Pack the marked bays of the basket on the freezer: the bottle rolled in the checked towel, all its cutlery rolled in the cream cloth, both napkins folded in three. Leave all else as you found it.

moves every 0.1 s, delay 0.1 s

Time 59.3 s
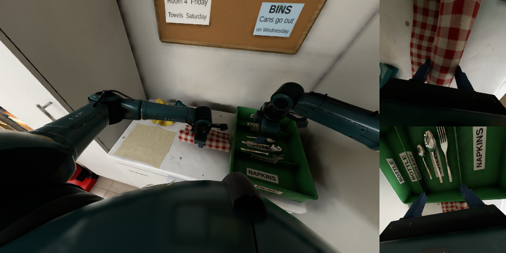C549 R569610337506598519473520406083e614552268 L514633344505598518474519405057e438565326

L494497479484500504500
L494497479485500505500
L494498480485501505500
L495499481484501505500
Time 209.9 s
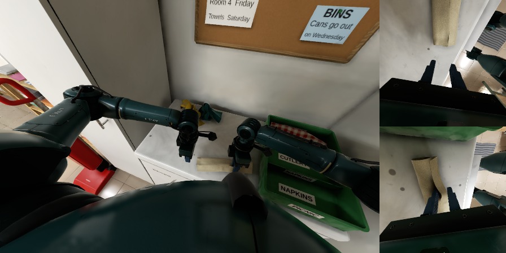C549 R546638309497598479488479403017e603571270 L498628321500600499477499403035e425560325

R499500495
R500500496500500500490
R500499497
R500499498
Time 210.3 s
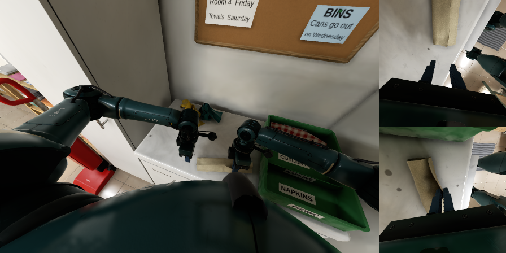C549 R546638307497598479488479403001e603571269 L498628321500600499477499403035e425560325

R500499498
R500499499
hold
hold
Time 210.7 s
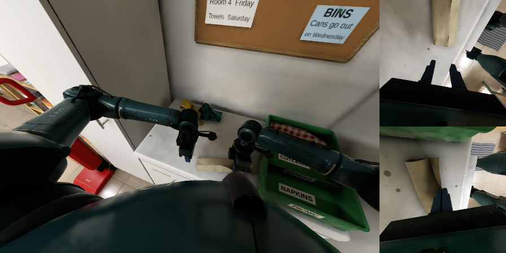C549 R546637306497598479488479403001e604571269 L498628321500600499477499403035e425560325

hold
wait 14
R500496500507500499500
R500492500513500498500
R500490500516500498500
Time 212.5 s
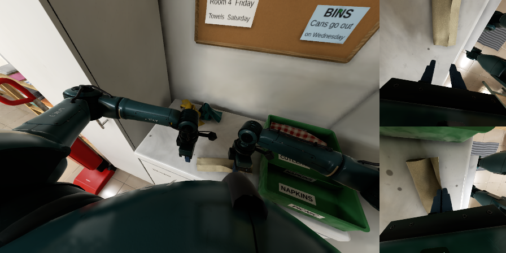C549 R546636306499599488488488401001e606570267 L498628321500600499477499403035e425560325

R501490501516500498500
R501491501516500498500
R501492501516500497500
R500493500516500498500
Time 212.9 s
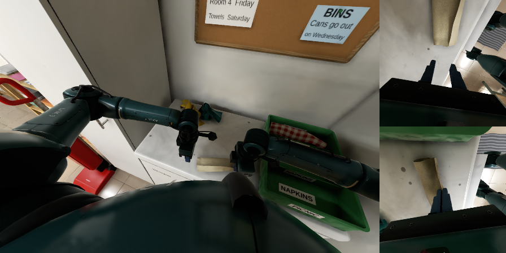C549 R546632307502599514488514402001e610569263 L498628321500600499477499403035e425560325

R501493500516500498500
R501493500516500498500
R501494500516500498500
R501495500516500498500
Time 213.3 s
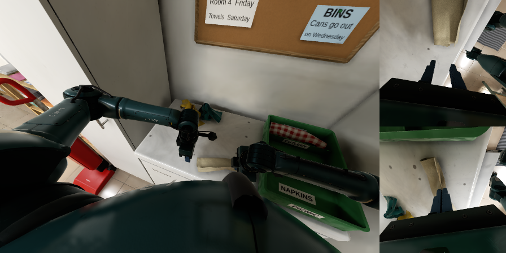C549 R546629307504594534489534407001e613570258 L498628321500600499477499403035e425560325

R502495500515500498500
R501496500509500499500
R500498500504500499500
R500500500
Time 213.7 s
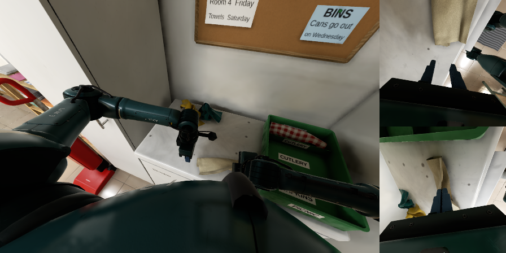C549 R547628307506588547489547413001e614572255 L498628321500600499477499403035e425560325

R500501500500500500500
R500500500
R500500500
hold
hold
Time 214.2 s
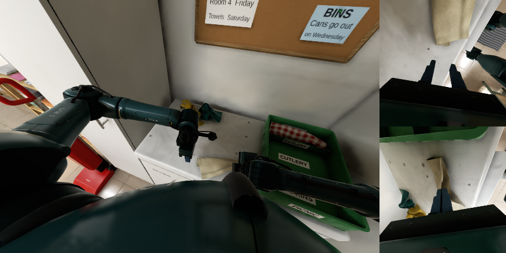C549 R547628307506588547489547412001e614572255 L498628321500600499477499403035e425560325

R499503496502500500500
R499507493504500499500
R499510491505500499500
R498511492506500499500
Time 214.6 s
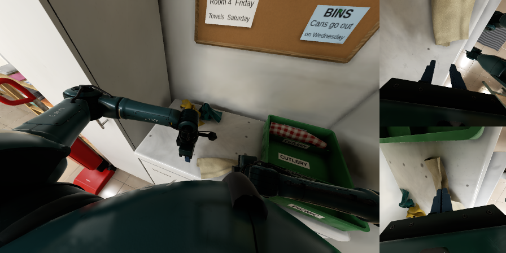C549 R546631304507585552490552415001e614574253 L498628321500600499477499403035e425560325

R498512493506500499500
R497513494505500500500
R498513495504500500500
R499514497503500499500
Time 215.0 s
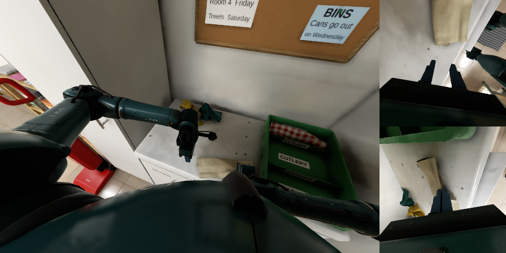C549 R545636302507582557490557419001e613578250 L498628321500600499477499403035e425560325

R500515500502500499500e497505499
R500514503e497503501
R500510502e499502500
Re500501500
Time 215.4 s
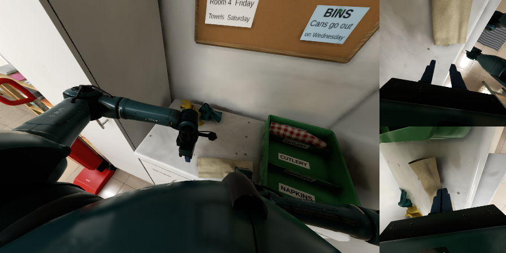C549 R545641302508581558490559420001e612580250 L498628321500600499477499403035e425560325

hold
hold
R500499500500500501512
R500498501500500501514
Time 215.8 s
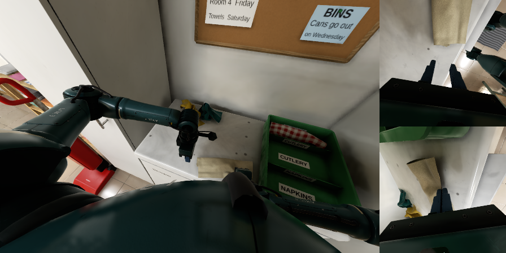C549 R545641302507581558490559420004e612580250 L498628321500600499477499403035e425560325

R500497500
R500496498500500500505
R500494492
R499492487501500500506
